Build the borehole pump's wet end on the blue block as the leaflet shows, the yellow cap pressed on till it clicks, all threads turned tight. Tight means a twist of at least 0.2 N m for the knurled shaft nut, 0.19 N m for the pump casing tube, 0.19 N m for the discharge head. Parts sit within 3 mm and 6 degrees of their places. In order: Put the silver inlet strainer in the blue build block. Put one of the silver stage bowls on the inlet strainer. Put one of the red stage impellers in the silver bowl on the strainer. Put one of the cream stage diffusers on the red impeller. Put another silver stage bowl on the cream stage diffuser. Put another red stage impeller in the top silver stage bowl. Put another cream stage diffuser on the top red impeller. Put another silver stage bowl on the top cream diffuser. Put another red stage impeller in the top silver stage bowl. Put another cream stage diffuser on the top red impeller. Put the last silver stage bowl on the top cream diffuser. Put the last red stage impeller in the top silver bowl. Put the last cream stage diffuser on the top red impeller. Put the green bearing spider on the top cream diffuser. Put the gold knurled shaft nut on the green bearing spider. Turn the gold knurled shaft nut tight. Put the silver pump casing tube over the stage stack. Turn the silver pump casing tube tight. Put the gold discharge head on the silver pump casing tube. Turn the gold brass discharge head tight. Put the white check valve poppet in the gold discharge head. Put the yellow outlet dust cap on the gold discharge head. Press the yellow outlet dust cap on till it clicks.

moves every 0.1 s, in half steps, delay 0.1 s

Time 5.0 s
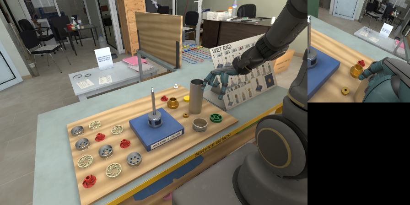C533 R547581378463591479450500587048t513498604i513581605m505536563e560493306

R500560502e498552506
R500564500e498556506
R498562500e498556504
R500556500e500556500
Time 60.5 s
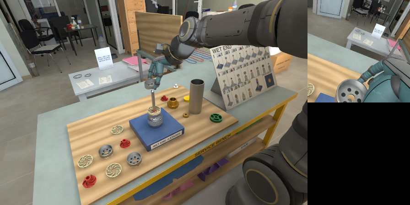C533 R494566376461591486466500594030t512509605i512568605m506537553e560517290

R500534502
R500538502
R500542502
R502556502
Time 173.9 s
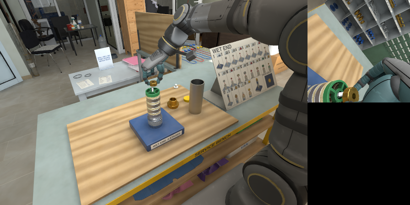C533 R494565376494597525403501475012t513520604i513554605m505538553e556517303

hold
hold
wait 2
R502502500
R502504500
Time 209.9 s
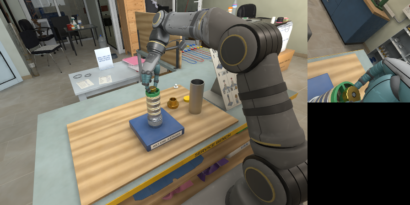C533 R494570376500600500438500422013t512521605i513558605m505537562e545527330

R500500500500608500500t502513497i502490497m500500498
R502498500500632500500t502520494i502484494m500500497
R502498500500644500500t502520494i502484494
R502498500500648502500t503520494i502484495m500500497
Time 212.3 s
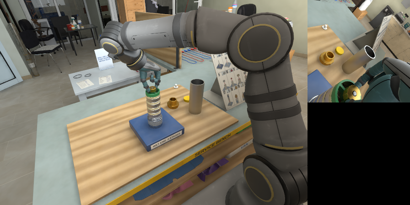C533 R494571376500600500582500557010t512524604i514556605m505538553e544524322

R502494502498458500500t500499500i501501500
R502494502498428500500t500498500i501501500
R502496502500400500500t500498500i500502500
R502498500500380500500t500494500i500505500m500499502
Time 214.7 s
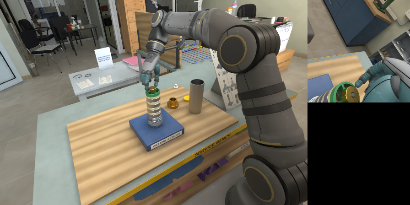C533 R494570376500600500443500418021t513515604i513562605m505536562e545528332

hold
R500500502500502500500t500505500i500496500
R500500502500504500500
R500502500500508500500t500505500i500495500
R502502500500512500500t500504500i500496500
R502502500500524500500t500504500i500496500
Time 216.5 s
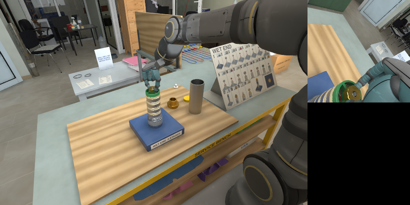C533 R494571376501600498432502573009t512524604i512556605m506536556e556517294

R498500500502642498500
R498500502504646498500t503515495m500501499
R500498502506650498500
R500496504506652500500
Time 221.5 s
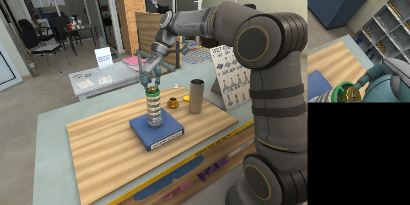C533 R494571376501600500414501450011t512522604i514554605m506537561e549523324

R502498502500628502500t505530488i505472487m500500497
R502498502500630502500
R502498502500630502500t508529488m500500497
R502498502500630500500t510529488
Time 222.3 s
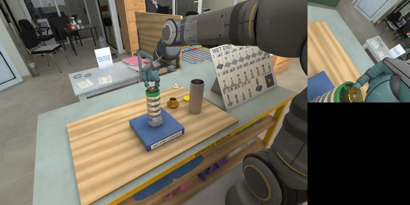C533 R493571375500600499438501578008t505525603i514554605m506537555e556517294

R504498502502586500500
R504498502502580500500
R504496502502564500500t517528488m500501498
R502498500500500500500
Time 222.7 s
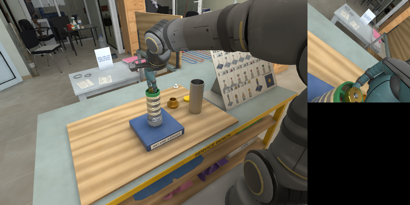C533 R493571376499600500480500598008t504525603i515554605m506537554e553517291

Rt520528488
Rt521529487
hold
hold
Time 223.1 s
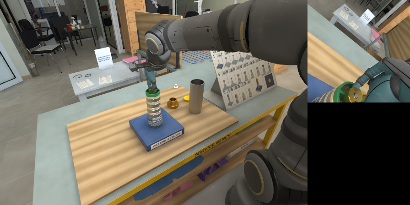C533 R493571376499600500476500597008t505524603i515554605m506538552e553517291

Rt518529488
R502498500t511514496i501486495
Rt500499500i500500501
R502496500i500501500
Rt500498500i499501500
R502496502t501498500i500501499
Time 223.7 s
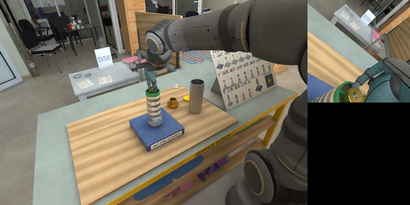C533 R493571376499600500475500597011t504523603i516556606m506538552e553517291

R502494502t501497500i500502500
R502486502t504491500i499509499m500499504
R500478502t505487501i498517499m500499505
R500462502t506483501i498519499
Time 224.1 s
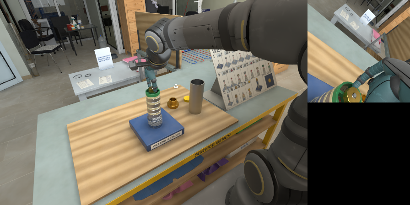C533 R494570376499600500475500597016t506519603i515559606m506538553e553517291

R500448502t504483501i498517500m500500505
R502442500t503488500i499509500m500500505
R502444500
R500460500m500500503
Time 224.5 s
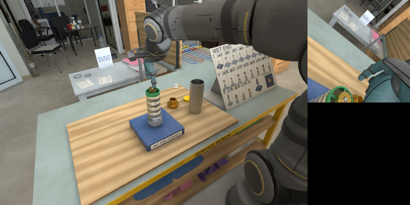C533 R494563376499600500475500597045t511500605i513581605m506537559e553517291

R500478502
hold
hold
hold
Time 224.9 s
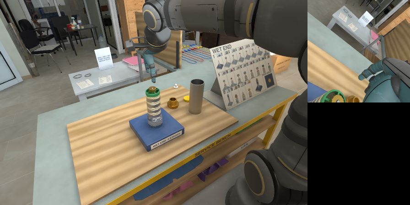C533 R493558376499600500475500597048t512498604i513581605m506537562e553517291

R500498502
R500492502e500492500
R500478502e500478500
R502460502e500462498
R502442502e500450500
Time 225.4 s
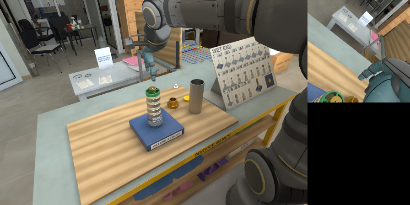C533 R493556376499600500475500597048t512498604i513581605m506537562e553516291

R500432502e500444500
R500434502e500442500
R500438502e500442500
R502442502e500442500
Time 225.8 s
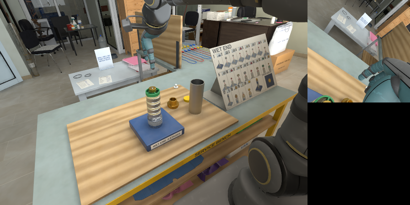C533 R493546376499600500475500597048t512498604i513581605m506537562e553508291

R502442502e500442500
R500442502e500442500
R500444502e500442500
R500448502e500442500
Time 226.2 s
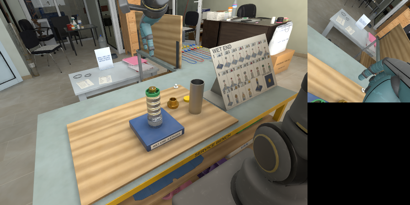C533 R493536376499600500475500597048t512498604i513581605m506537562e553499291

R500460502e500446498
hold
hold
R502496502
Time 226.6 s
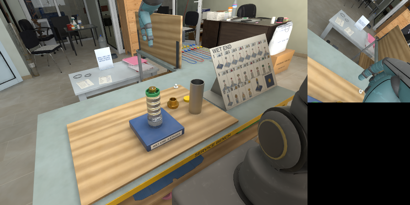C533 R493530376499600500475500597048t512498604i513581605m506537562e553490291

hold
hold
hold
B500499500
B502491501
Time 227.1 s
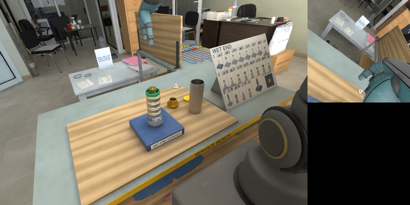C533 R494530376499600500475500597048t512498604i513581605m506537562e553490291

B506476501
B509464502
B509460502
R500500502 B507467502
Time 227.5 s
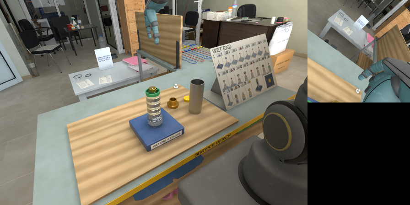C533 R500530381499600500475500597048t512498604i513581605m506537562e559490297

B504482501
hold
hold
hold
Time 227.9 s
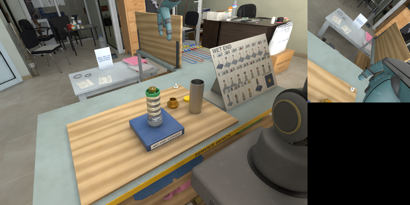C533 R507530388499600499475500597048t512498604i513581605m506537562e566490303

hold
hold
hold
R514516509500492500500
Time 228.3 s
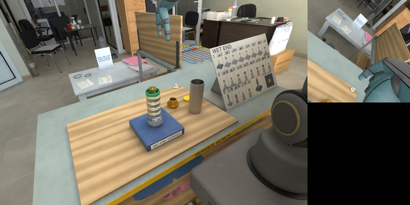C533 R506530387499600500475500597048t512498604i513581605m506537562e566490303

R533536519500484500500
R557564530500474500500
R574584539500466500500
R584596545500460500500
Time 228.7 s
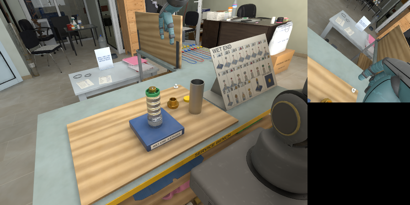C533 R510535389500600500468500595048t512498604i513581605m506537562e567490302

R590602548500456500500
R592604548502456500500
R592606548502456500500
R592604548502456500500
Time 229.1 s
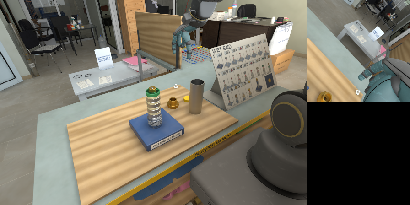C533 R523551396499600499447501585048t512498604i513581605m506537562e569489305

R588602546502456498500
R576586541502462498500
R559568532502470498500
R537540521502482500500
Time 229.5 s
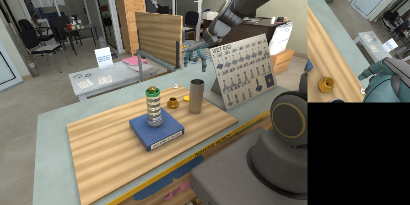C533 R538567403500600499429500570048t512498604i513581605m506537562e570489316

hold
hold
hold
hold
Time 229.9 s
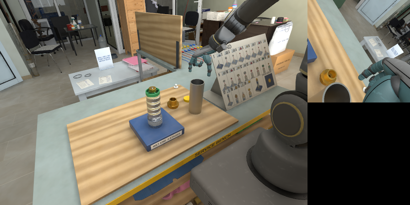C533 R542572406500600500423500564048t512498604i513581605m506537562e570490322

hold
R498514500
R498530500
R496546500
R496554500
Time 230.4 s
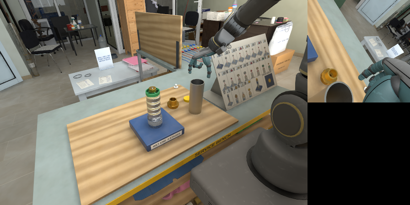C533 R542575406500600500423500564048t512498604i513581605m506537562e570490322

R496554500
R496548500
R496532500
hold
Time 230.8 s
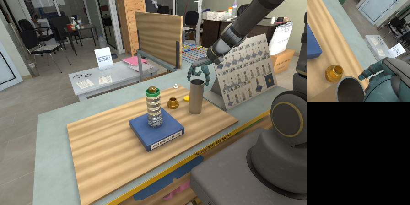C533 R541583406500600500423500564048t512498604i513581605m506537562e569491327

hold
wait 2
Rt500507500i500494500
Rt500512500i500488500
Rt500505501i500496501
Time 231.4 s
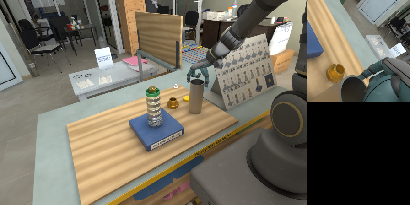C533 R541584406500600500423500564046t512499604i513580605m506537562e569492328

Rt500511500i500490500m500500498
Rt501517499i501484499m500500497
Rt501521498i501480498
Rm500500497
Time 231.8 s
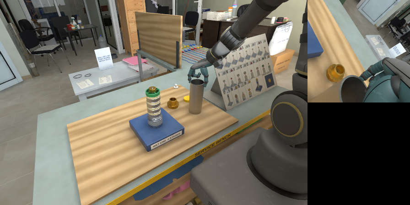C533 R541584405500600500423500564036t512506605i513572606m506537561e569492328

Rt501520498i501481498m500500497
hold
Rm500500497
hold
hold
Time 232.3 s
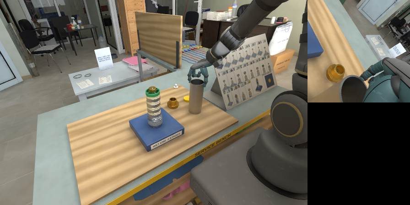C533 R541584406500600500423500564035t512507605i513572606m506537556e569492328

R500490500m500500498
R500478500
R494456496500496500500
R488436492500490500500m500501498
R479412487500484500500
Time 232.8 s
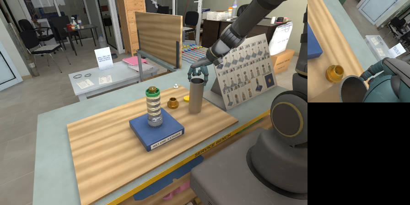C533 R541582405500600500423500564035t512507605i513572606m506537554e569491326

R471396483500476500500
R461384476500468500500
R451380470500462500500
R445380464500458500500
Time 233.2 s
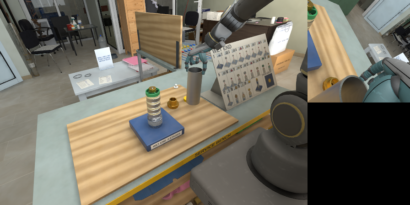C533 R536567403500600500416500555035t512507605i513572606m506538552e570490320

R438384460500454500500
R434390459498452500500
R430400457498452500500
R426412453500452500500
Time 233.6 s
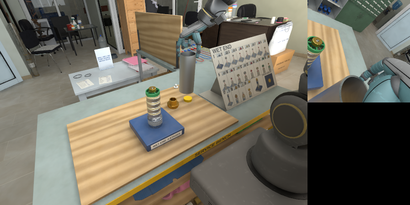C533 R527549397500600500405500533035t512507605i513572606m506538552e569489316

R420422449500452500500
R414436445500452500500
R410450444498454500500
R410466444498456502500
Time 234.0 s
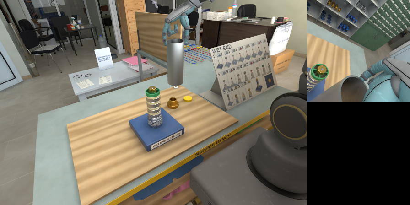C533 R514536389501600500400501506035t512507605i513572606m506538552e568490317

R414476445498460502500
R426486453500466502500
R438492460500472500500
R457496472500482500500
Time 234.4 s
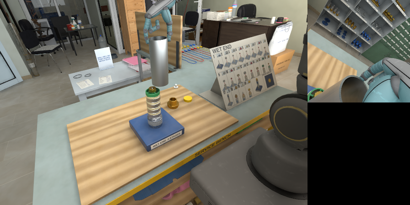C533 R500531380500600500401500483035t512507605i513572606m506538552e565490321

R471498481500488500500
R486506491
R494514496
R500514500
